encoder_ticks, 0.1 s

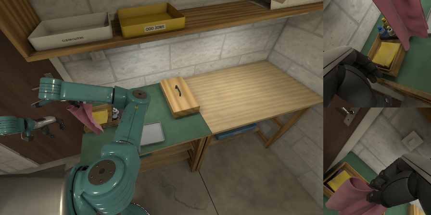R joints 82 23 -65 113 44 -105 72, 493 -62 1125, 7 0 -100, 100 1 7, 0, tips 16 41 125, 24 51 126, 4 50 125. L joints 108 38 -124 112 53 -36 61, 485 109 978, 0 -1 -100, -82 58 -1, 37, tips 15 -21 124, 21 -73 125, 4 -73 126. Torso joints 363. Base. Camera -69 -347 1609, 65 -13 -75, -26 -96 -6
2975,2310,1307,3339,2543,858,2867,0,16,41,125,24,51,126,4,50,125,3275,2478,635,3323,2651,1637,2747,37,15,-21,124,21,-73,125,4,-73,126,363,0,0,2048

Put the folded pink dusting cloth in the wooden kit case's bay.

2976,2307,1306,3333,2542,861,2865,0,18,67,113,19,34,118,5,42,121,3274,2478,633,3319,2654,1641,2743,38,15,-20,124,21,-74,125,4,-73,125,363,-40,-27,2049
